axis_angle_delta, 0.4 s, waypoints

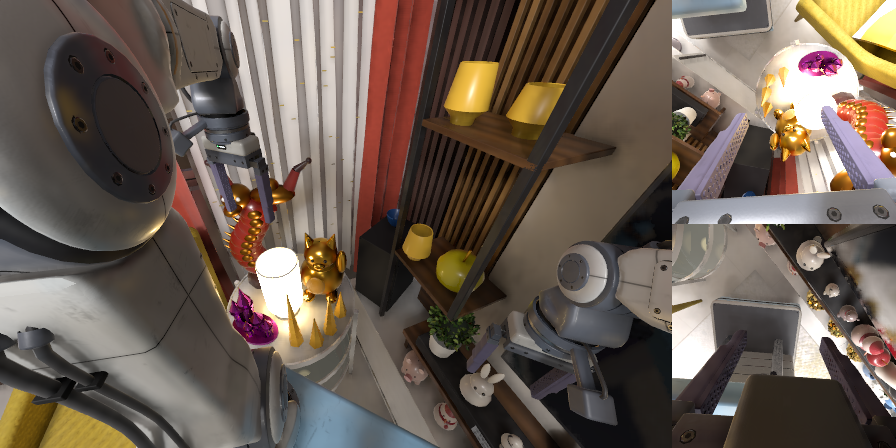R 484 -151 987, 0 0 -100, 0 -100 0, 80. L 509 334 1160, 0 0 -100, 0 100 0, 80. Camera 239 35 1413, 72 32 -61, 41 -91 0

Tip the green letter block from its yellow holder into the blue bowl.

right position: 0.0 0.0 -4.0
left position: 0.0 0.0 -4.0
